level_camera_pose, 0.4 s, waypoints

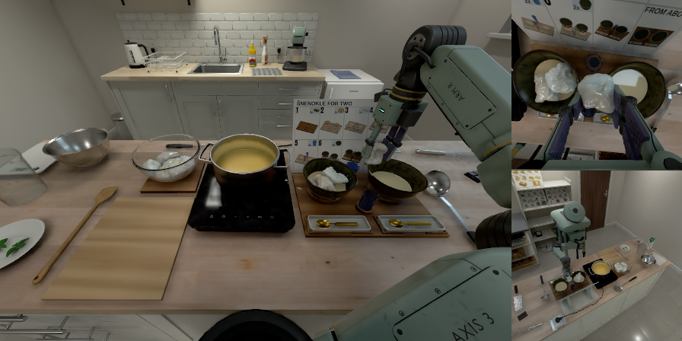R 337 295 433, -2 100 1, 99 2 11, 43. Base. Head 0 40. Camera 458, 0 64 77, 100 0 0
R584574358498600501599502511043 B500500500 E500500

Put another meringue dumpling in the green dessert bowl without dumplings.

R599579355500600500599500511042
